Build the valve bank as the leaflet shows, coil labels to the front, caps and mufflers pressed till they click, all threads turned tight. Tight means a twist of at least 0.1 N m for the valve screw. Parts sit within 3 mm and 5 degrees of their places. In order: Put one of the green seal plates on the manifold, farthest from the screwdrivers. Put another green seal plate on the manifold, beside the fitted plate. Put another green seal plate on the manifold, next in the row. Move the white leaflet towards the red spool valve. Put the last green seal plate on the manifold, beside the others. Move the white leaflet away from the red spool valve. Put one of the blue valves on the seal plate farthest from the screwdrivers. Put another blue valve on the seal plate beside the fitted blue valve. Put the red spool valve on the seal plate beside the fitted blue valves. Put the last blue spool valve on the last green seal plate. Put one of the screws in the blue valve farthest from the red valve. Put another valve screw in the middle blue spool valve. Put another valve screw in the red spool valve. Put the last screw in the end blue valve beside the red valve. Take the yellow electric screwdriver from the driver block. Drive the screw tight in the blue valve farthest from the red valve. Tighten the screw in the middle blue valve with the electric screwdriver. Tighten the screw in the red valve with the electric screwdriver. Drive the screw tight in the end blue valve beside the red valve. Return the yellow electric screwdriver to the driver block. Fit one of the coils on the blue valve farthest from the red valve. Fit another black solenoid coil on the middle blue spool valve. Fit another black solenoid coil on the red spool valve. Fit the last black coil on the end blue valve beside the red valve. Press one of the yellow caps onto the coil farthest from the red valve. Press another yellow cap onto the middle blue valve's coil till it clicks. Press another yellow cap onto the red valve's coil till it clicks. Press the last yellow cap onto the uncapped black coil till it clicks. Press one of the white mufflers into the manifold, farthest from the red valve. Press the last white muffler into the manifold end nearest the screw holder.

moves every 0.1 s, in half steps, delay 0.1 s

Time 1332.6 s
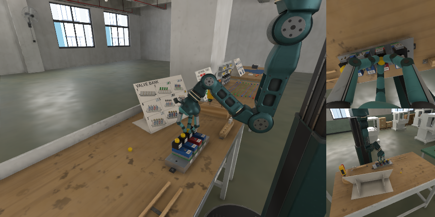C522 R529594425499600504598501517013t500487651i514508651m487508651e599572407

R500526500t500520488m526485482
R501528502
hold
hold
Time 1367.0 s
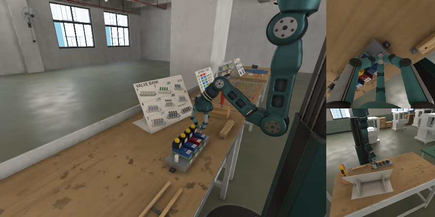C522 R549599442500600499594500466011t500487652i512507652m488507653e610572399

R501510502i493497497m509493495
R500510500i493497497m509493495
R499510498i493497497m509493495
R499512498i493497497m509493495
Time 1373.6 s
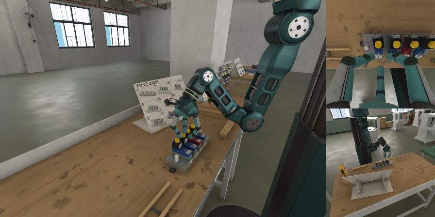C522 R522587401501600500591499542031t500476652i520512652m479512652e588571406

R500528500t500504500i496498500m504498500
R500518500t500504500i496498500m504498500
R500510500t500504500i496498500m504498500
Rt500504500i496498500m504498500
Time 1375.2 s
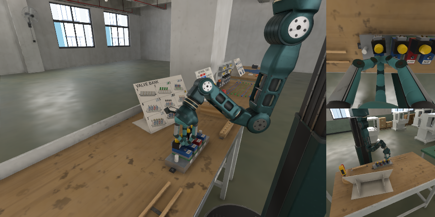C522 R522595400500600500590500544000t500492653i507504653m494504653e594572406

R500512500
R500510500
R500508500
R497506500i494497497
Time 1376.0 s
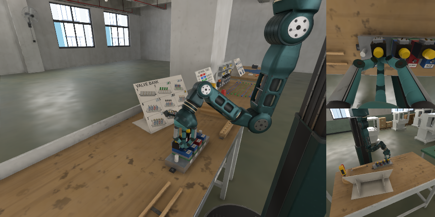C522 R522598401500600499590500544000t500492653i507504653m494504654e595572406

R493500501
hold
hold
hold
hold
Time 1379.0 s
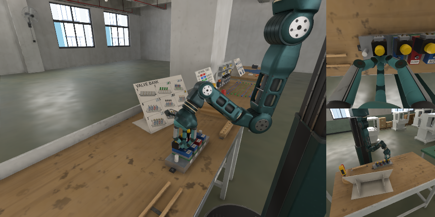C522 R522598399500600500593500537000t500492653i507504653m494504654e596572406

hold
hold
R500480500t500501498i497498497m504498497
R500454500t500489500i509505499m492505499
R498424501t500475501i519511500m478513500
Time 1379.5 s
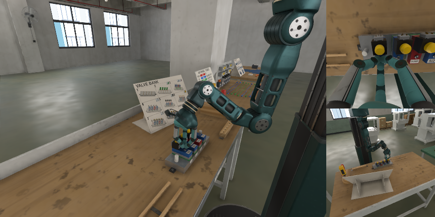C522 R522596399500600500593500537000t500492653i507504653m494504654e595572406

R497408502t500474500i524514500m475515500
R495416504t500481499i519511500
R494436505
R495460504499502498500
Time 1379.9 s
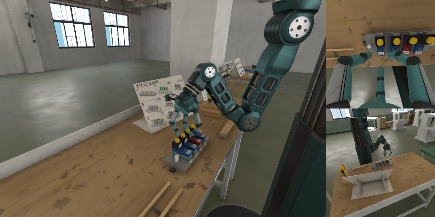C522 R521579400499600500593500537051t500465653i528516653m471517653e582570406

R496478501m498501500
R498490501
hold
hold
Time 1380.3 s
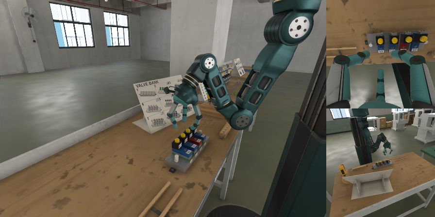C522 R520573400500600499593500536059t500462652i533519652m467519653e576568406

hold
hold
hold
hold
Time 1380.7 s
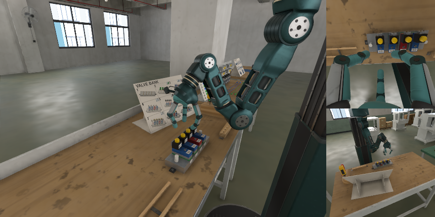C522 R520573400500600499593500536059t500462652i533519652m467519653e576568406

hold
hold
hold
hold
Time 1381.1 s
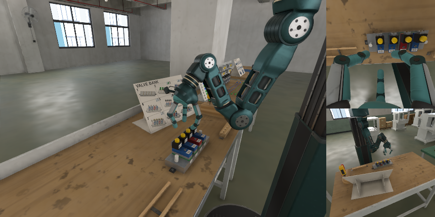C522 R520573400500600499593500536059t500462652i533519652m467519653e576568406

done
